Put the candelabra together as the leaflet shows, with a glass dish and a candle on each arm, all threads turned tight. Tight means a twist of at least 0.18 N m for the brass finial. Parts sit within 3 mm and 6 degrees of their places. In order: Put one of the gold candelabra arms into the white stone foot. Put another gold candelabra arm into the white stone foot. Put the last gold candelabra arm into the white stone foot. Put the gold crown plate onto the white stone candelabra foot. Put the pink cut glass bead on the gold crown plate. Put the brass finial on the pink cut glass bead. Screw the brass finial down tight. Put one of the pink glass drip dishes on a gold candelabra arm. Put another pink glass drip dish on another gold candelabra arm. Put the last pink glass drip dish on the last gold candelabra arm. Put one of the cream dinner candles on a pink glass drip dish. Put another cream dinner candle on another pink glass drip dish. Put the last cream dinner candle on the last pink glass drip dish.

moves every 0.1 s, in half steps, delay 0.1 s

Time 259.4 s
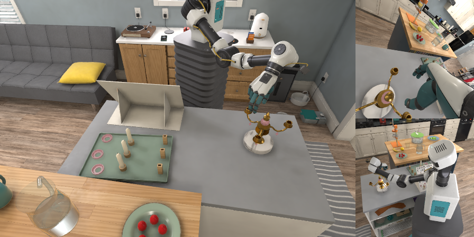C541 R579634420500600500427500432067t515506624i524588626m507588625r490540566l479539559e557619499

R405502505500462500500
R404502503500464500500
R404502503499464501500
R407502503499464501500
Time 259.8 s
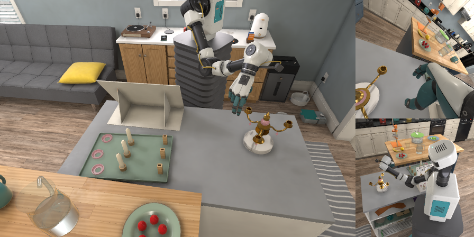C541 R559636420500600500447500415067t515506624i524588626m507588625r490540566l479539559e534630497

R412502503500464500500
R419500505500468500500
R435498506500474500500
R452498506501480499500
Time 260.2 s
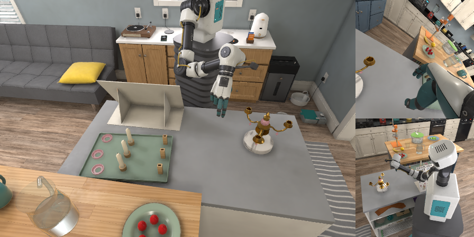C541 R541637419499600499469499405067t515506624i524588626m507588625r490540566l479539559e500629495

R468498504501486499500
R483498503501492499500
hold
hold
